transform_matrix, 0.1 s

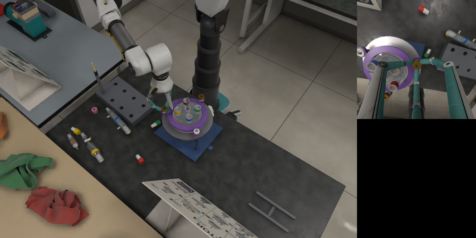R 441 162 175, -1 0 -100, -16 -99 0, 20, tips 0 -15 198, 16 8 198, -14 9 199. Base. Camera 861 740 1130, -37 -43 -82, -74 67 -2
matrix: 0.986 -0.164 -0.006 0.441 -0.164 -0.986 0.000 0.162 -0.006 0.001 -1.000 0.175; gripper: 0.020; thumb: 0.000 -0.015 0.198; index: 0.016 0.008 0.198; middle: -0.014 0.009 0.199
base: 0.000 0.000 0.000

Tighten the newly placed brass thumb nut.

matrix: 0.981 -0.194 -0.001 0.442 -0.194 -0.981 0.004 0.161 -0.001 -0.004 -1.000 0.175; gripper: 0.046; thumb: 0.000 0.019 0.183; index: -0.031 -0.010 0.173; middle: 0.026 -0.025 0.172
